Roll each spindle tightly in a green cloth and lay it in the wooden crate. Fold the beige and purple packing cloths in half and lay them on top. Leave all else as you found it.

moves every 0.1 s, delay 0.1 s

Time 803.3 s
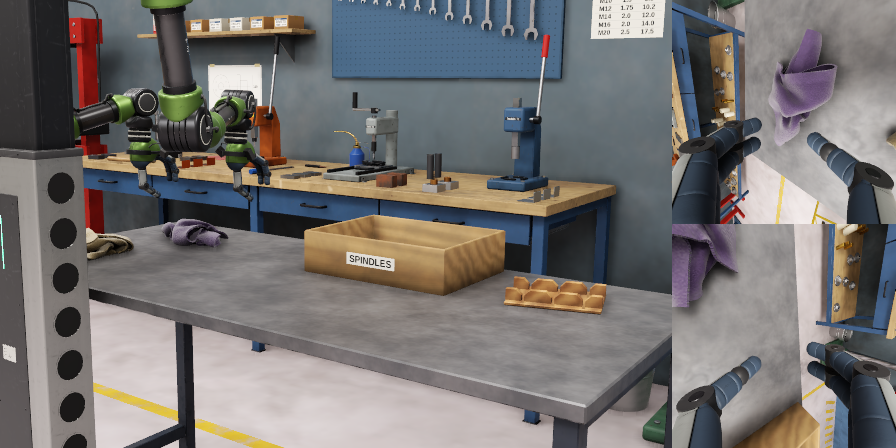C510 R448573813534583545549444567049t500466646i512533647m488533647e419528716 L385571818535581547452559435049t500534645i512467647m488467647e310528747

B500511501
R500500499 B500511500
B500511500
B500511500
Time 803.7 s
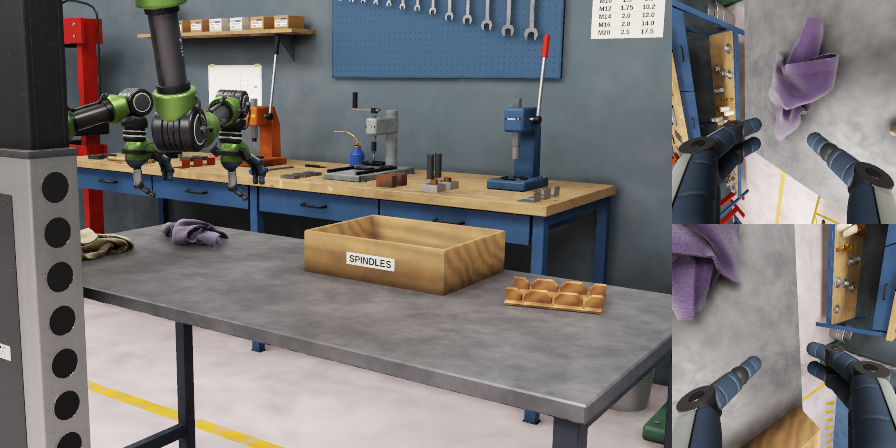C510 R444573816534583545549444567049t500466646i512533647m488533647e415528719 L381571821535581547452559435049t500534645i512467647m488467647e306528750

B500511501
B500511500
B500511500
B499510500
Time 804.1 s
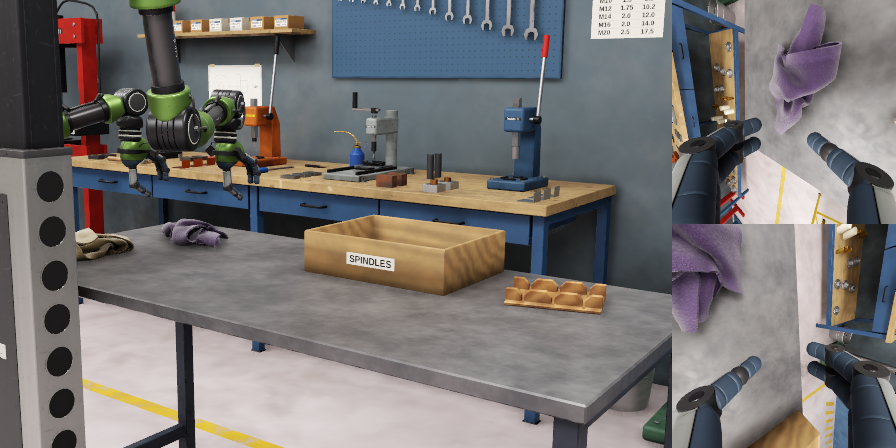C510 R441573819534583545549444567049t500466646i512533647m488533647e411528722 L378571824535581547452559435049t500534645i512467647m488467647e303528753

B499510500
B500509500
B500508500
B500507500
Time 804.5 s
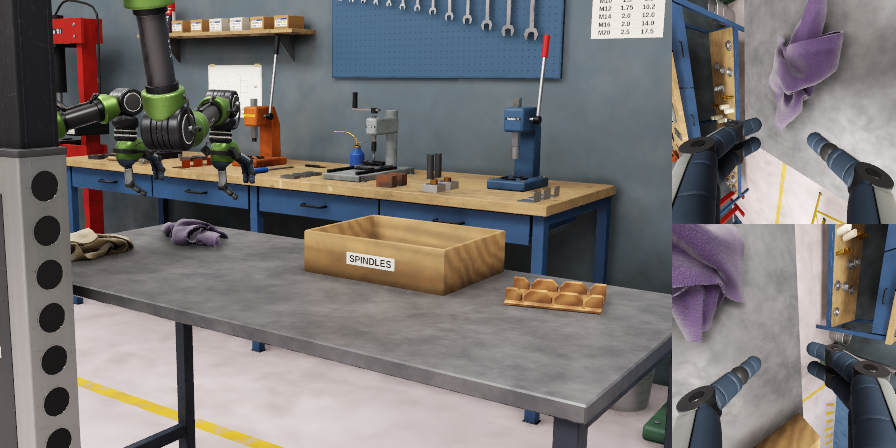C510 R437573821534583545549444567049t500466646i512533647m488533647e408528724 L374571826535581547452559435049t500534645i512467647m488467647e299528755

B500507500
B500506500
B500505500
B500504500
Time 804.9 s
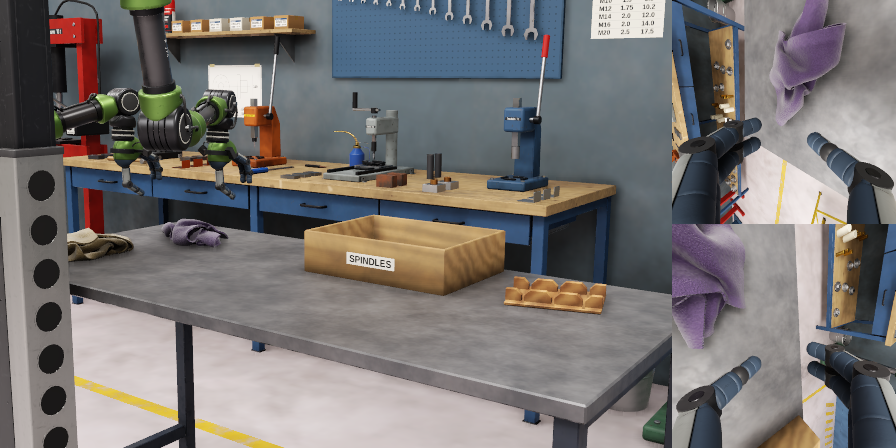C510 R435573823534583545549444567049t500466646i512533647m488533647e406528726 L372572828535581547452559435049t500534645i512467647m488467647e297528757

B500503500
B500502500
hold
hold
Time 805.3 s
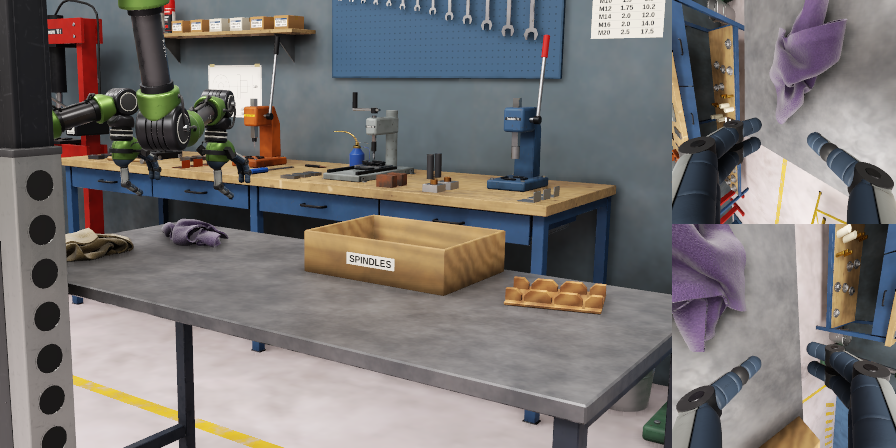C510 R434573823534583545549444567049t500466646i512533647m488533647e405528727 L371571829535581547452559435049t500534645i512467647m488467647e296528757

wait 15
R499500499t500502500i500499500m500499500
R497503497499500501500t500506500i500495500m500495500
R494506494497500502500
R490512490495500504500t500506500i500495500m500495500
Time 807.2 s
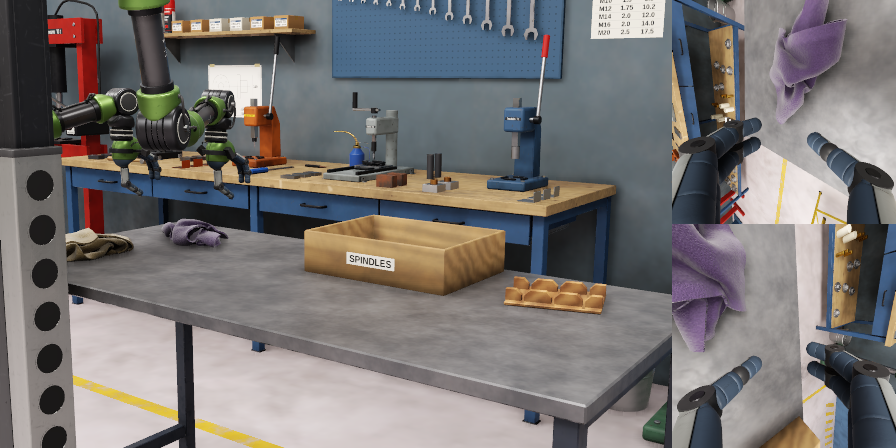C510 R434573823534583545549444567047t500468646i512532647m488532647e404528727 L371571829535581547452559435049t500534645i512467647m488467647e296528758

R486516487494500505500t500505500i500495500m500495500
R483521485492500506500i500495500m500495500
R480523483491500507500t500508498i500494499m500495499
R479525482490500507500t500501500i500498500m500498500
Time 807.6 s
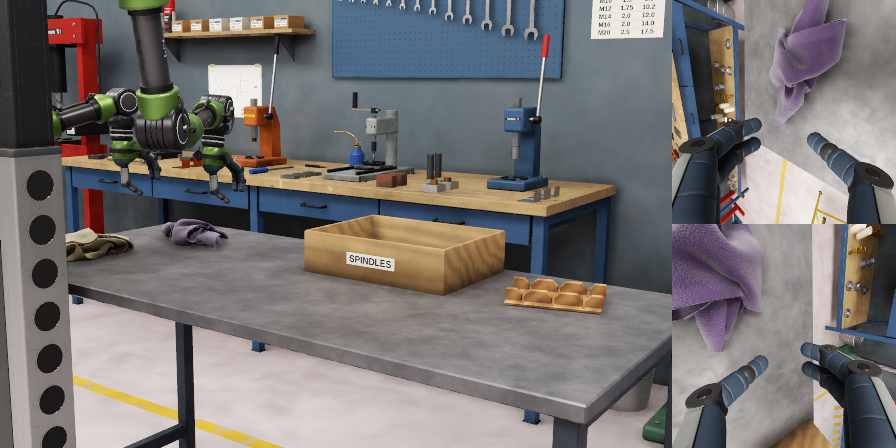C510 R430578820529587539552451570034t500475646i512526647m488526647e404528726 L371571829535581547452559435049t500534645i512467647m488467647e296528758

R479526481490500508500
R480527482490500508500
R481527483490500508500
R485528486490500507500t500499500
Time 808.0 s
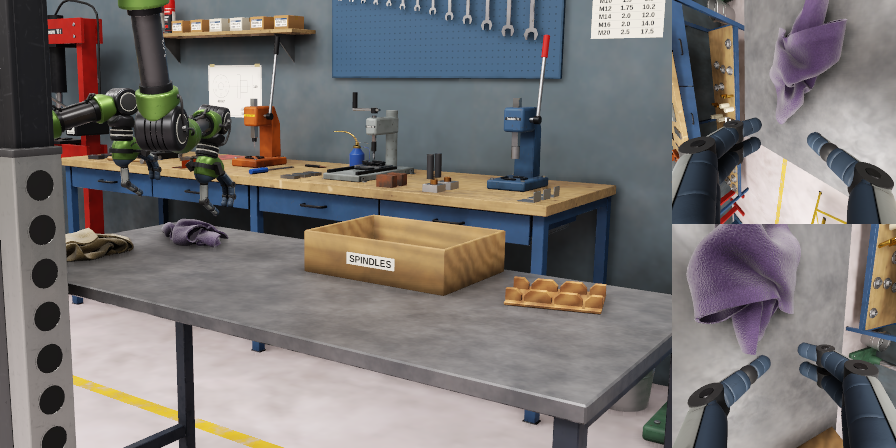C510 R423587814522593529556464575030t500476646i512523647m488524646e404528726 L371571829535581547452559435049t500534645i512467647m488467647e296528758

R490527490491500507500
R495524494492500506500
R497519497494500506500
R499512498496500504500
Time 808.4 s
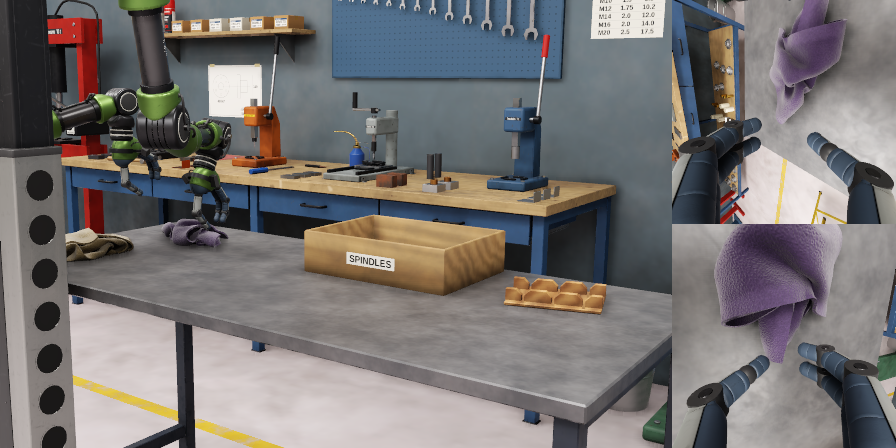C510 R419596810514597519558476578031t500475646i512523647m488524646e404527729 L371571829535581547452559435049t500534645i512467647m488467647e296528758

hold
hold
hold
hold
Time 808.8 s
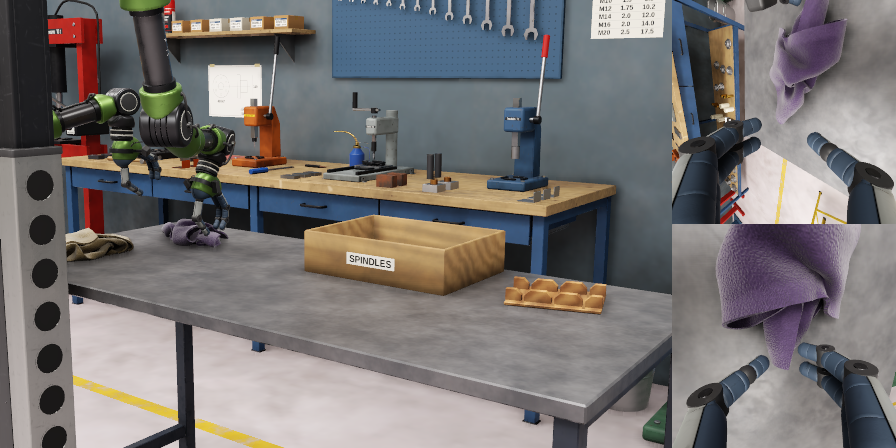C510 R419599810511598516559481579031t500475646i512523647m488524646e405526732 L371571829535581547452559435049t500534645i512467647m488467647e296528758

R498501502499505500500t500498500i500502500m500502500
R498504504498510501500
R497507505497515502500
R497509504497517503500
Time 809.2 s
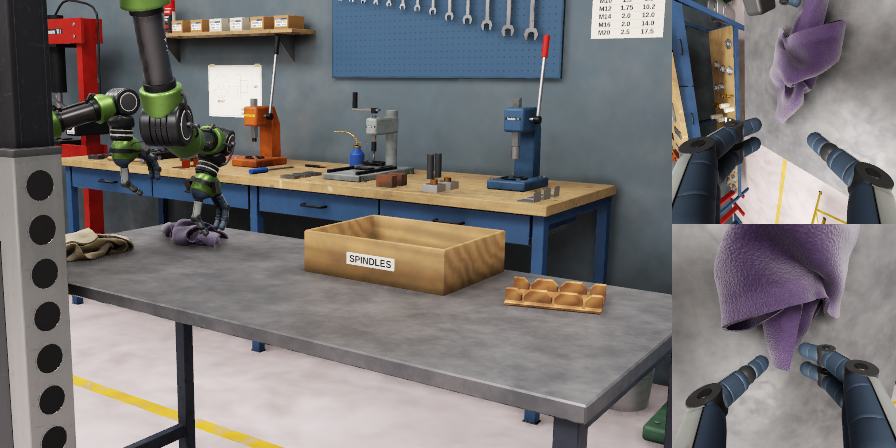C510 R419599810511598515560481577033t500474646i512524647m488524647e405526733 L371571829535581547452559435049t500534645i512467647m488467647e296528758

R498511503497515503500
R498511501497512504500
R499511500497508504500
R500509499
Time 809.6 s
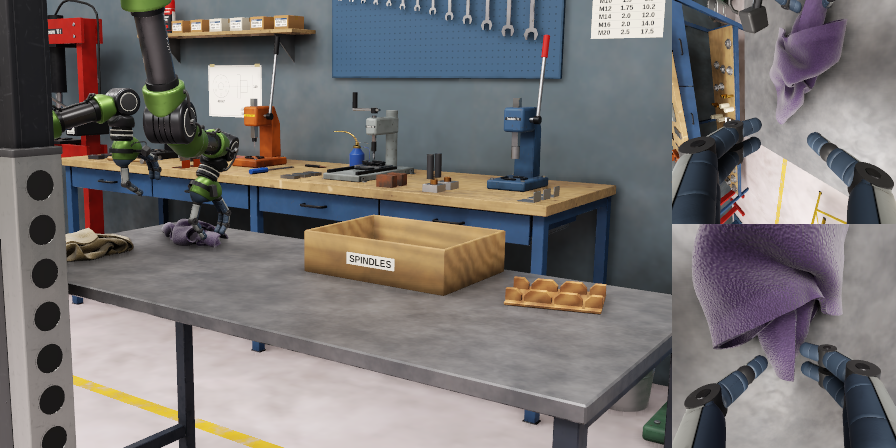C510 R418603812510599509575487565035t500473646i512525647m488526647e407524737 L371571829535581547452559435049t500534645i512467647m488467647e296528758

R500505500499501502500
hold
hold
R500500499500500500500
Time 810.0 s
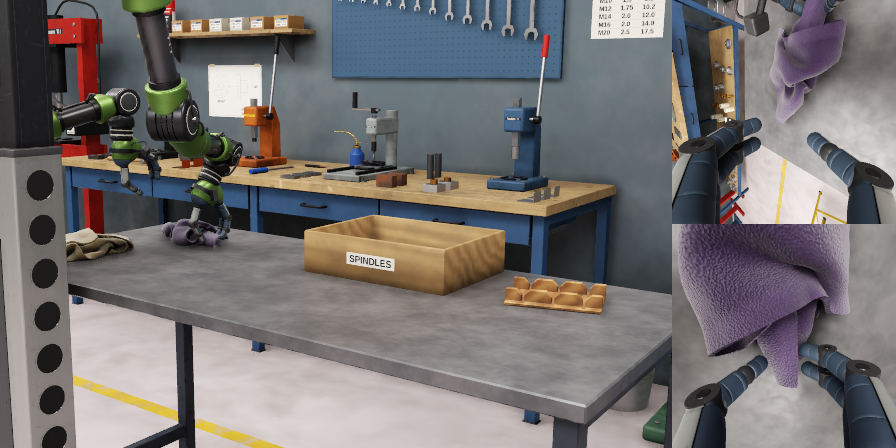C510 R418605812508600506577490563035t500473646i512525647m488526647e408524739 L371571829535581547452559435049t500534645i512467647m488467647e296528758

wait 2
R499499499t500506500i500495500m500495500
hold
R498499498t500506500i500495500m500495500
Rt500506500i500495500m500495500
